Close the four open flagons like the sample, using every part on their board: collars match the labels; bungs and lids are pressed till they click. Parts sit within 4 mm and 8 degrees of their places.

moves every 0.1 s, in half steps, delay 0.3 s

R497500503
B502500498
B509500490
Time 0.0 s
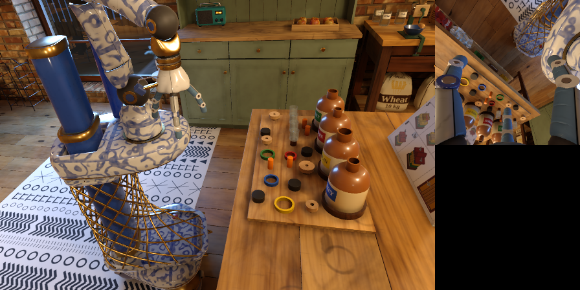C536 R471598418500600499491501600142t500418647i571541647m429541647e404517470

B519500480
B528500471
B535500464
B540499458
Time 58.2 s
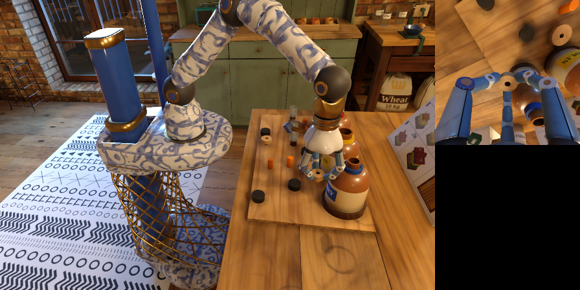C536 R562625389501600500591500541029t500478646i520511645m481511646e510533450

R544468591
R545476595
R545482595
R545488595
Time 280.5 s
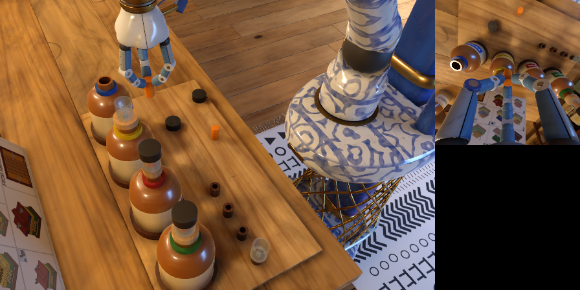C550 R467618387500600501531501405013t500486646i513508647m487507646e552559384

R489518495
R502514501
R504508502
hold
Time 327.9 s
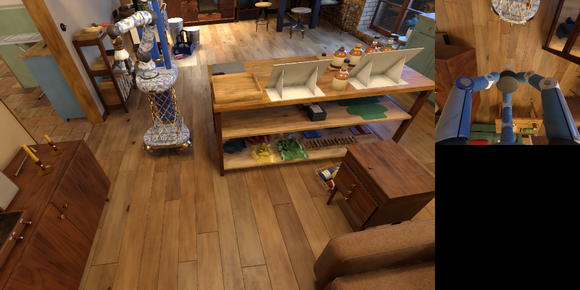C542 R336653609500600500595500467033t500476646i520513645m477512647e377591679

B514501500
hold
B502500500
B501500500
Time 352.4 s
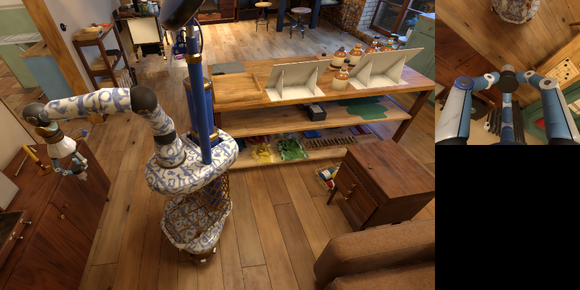C542 R349653401500600500535500406033t500476646i520513646m477512647e429591414

B499505493
B500504494
B500504494
B500504495
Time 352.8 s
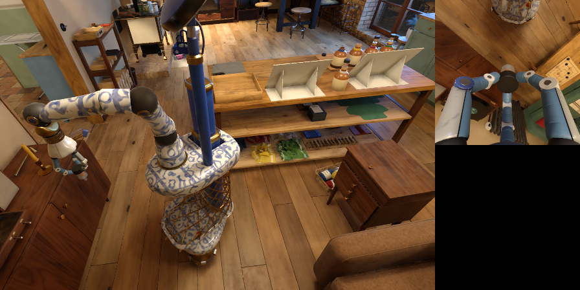C542 R349653402500600500533500406033t500476646i520513646m477512647e430591413

B499504495
B499503495
B500503495
B500503496
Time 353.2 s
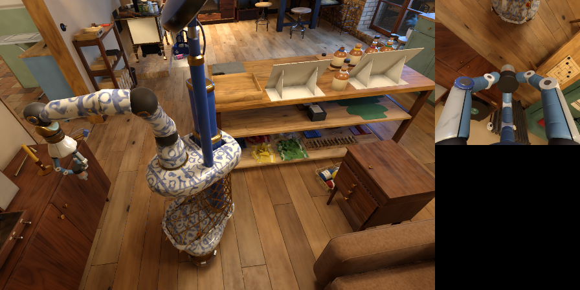C542 R349653402500600500532500405033t500476646i520513646m477512647e430591412

B500503497
B500502498
B500501498
B500501498
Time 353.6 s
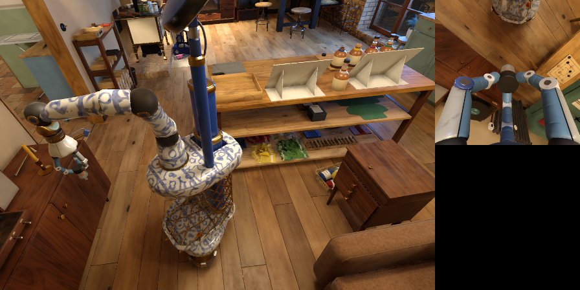C542 R349653402500600500530500405033t500476646i520513646m477512647e430591411

hold
hold
B499501499
B499502496
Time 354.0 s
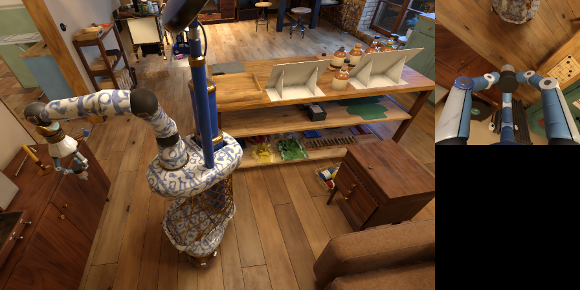C542 R349653402500600500530500405033t500476646i520513646m477512647e430591411

B499505493
Rt500515494i480489489 B500507490
B500508489
B499508489
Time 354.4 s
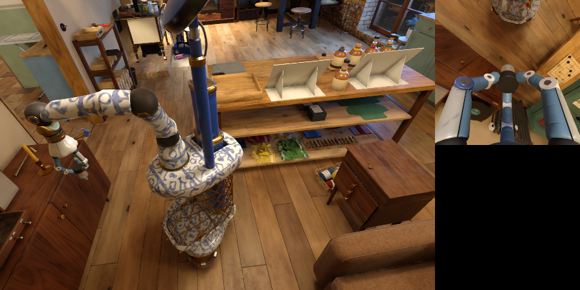C542 R350653402500600500529500404033t500476646i520513646m477512647e431591410

B499507491
hold
B500501498
hold
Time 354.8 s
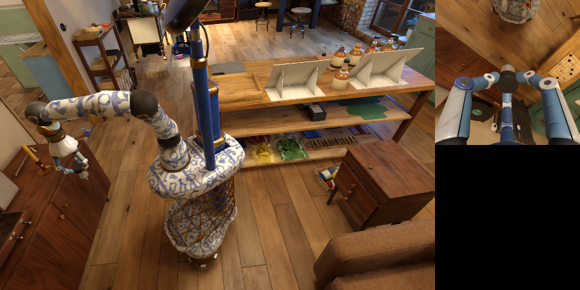C542 R350653403500600500526500403033t500476646i520513645m477512647e431591408

hold
B500501499
B500502498
B500502497
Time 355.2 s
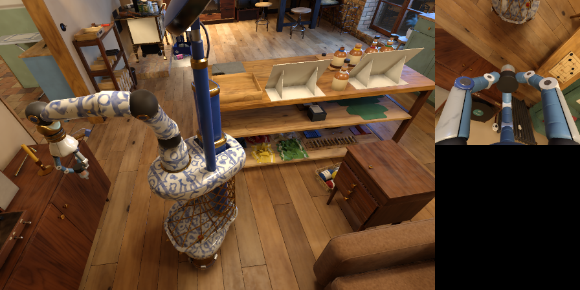C542 R350653403500600500526500403033t500476646i520513645m477512647e431591408

B500502497
B499503496
B499503496
B500503496
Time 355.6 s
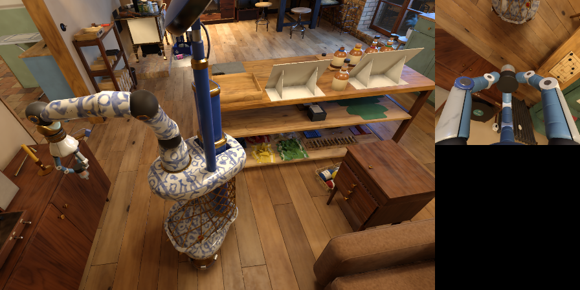C542 R350653403500600500525500403033t500476646i520513645m477512647e431591407

B500503495
B500504494
B499504494
B499505494
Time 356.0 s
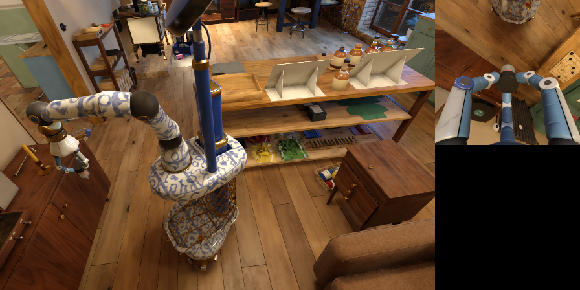C542 R350653403500600500524500403033t500476646i520513645m477512647e431591407

B500505494
B500505494
B499505493
B499505493
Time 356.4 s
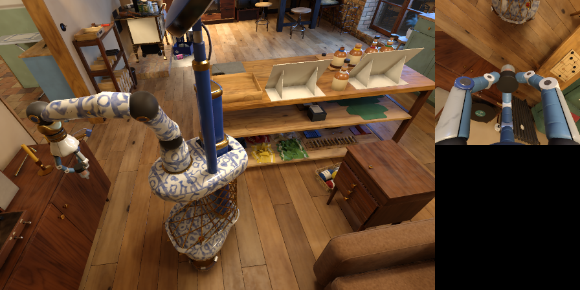C542 R350653404500600500522500402033t500476646i520513645m477512647e432591405

B500505493
Ri481488490 B500505492
B499506492
B499506492
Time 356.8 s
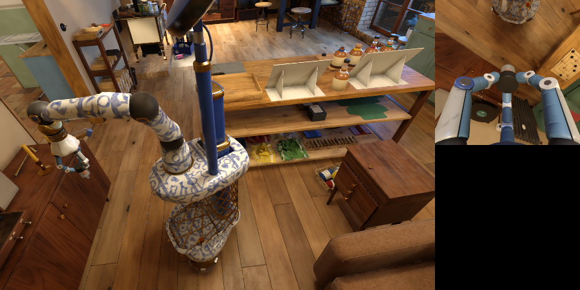C542 R351653404500600500520500402033t500476646i520513645m477512647e432591404

B500505492
B500505492
B499506493
B499506493
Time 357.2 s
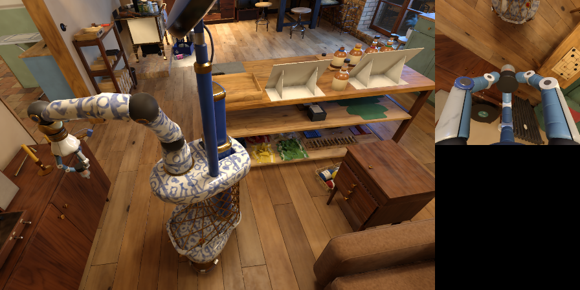C542 R351653404500600500518500402033t500476646i520512645m477512647e432591402

B499505492
B500505492
B500505493
B499505493
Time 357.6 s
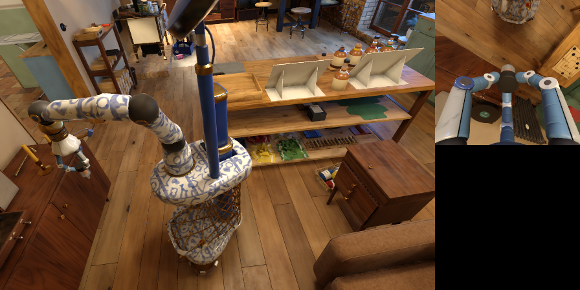C542 R351653404500600500516500401033t500476646i520512645m477512647e432591401

B499505493
B500505493
B500505494
B499505494
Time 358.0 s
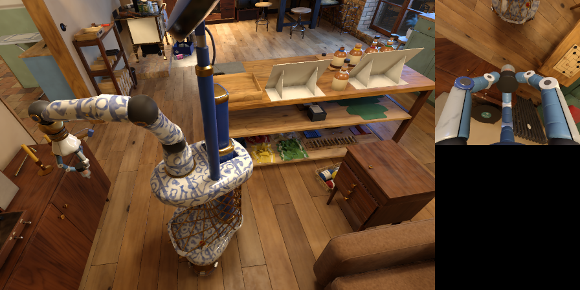C542 R351653405500600500513500401033t500476646i520512645m477512647e433591400

B499504494
B500504495
B500503495
B500503495
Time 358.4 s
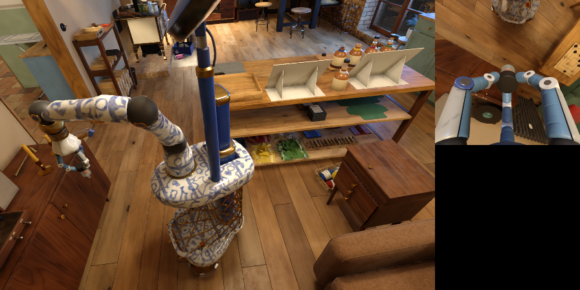C542 R352653405500600500512500401033t500476646i520512645m477512647e433591398

B500503496
B500503497
B499502497
B499502497
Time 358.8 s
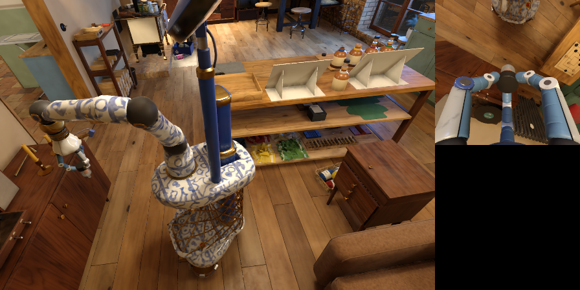C542 R352653405500600500510500401033t500476646i520512645m477512647e433591397

hold
B500501498
hold
hold
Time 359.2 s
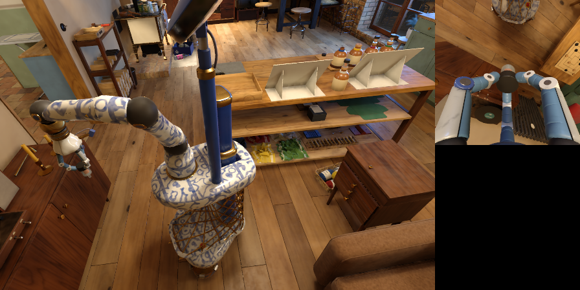C542 R352653405500600500509500400033t500476646i520512645m477512647e433591397

B500501499
B500504496
B500506492
B499508489
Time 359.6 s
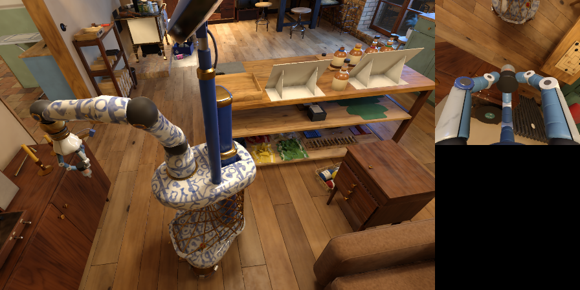C542 R352653405500600500509500400033t500476646i520512645m477512647e433591397

B499508488
B499508489
B499507491
B500505494
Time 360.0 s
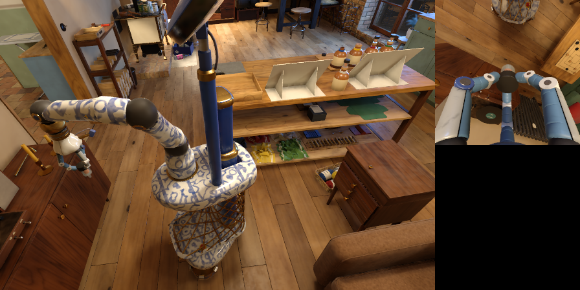C542 R352653406500600500507500400033t500476646i520512645m477512647e433591395

hold
hold
B499500499
B499501498
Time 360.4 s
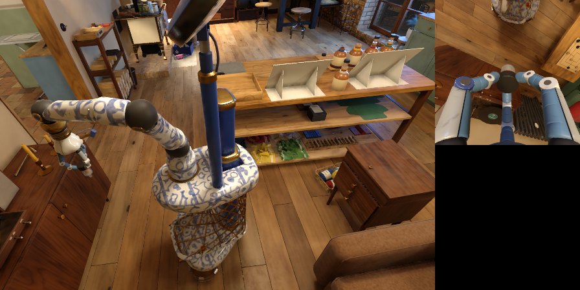C542 R353653406500600500504500400033t500476646i520512645m477512647e433591393

hold
B500502498
B500502497
B500502496
